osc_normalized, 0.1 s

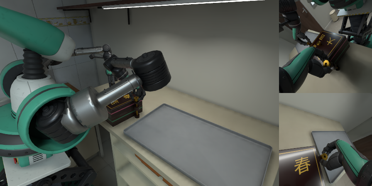R 467 -80 121, 0 1 -100, 70 -71 -1, 18, tips 17 31 124, 25 64 125, 6 64 125, -10 42 56, -22 42 51. L 477 162 119, 0 -1 -100, 40 91 -1, 19, tips 16 -30 124, 24 -63 125, 6 -63 126, -10 -43 56, -22 -42 51. Base. Camera -15 -643 529, 60 66 -46, 73 -68 -3

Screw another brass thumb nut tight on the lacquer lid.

[0.000, 0.000, 0.000, 0.000, 0.000, 0.000, 0.89, -0.006, -0.063, 0.013, 0.006, 0.038, 0.006, 0.000, 0.038, 0.006, 0.001, -0.006, -0.001, 0.000, 0.000, 0.000, 0.000, 0.000, 0.000, 0.000, 0.000, 0.000, 0.88, 0.007, 0.062, 0.013, 0.006, -0.027, 0.001, -0.005, -0.032, 0.013, 0.000, 0.000, 0.000, 0.000, 0.000, 0.000, 0.000, 0.000, 0.000]
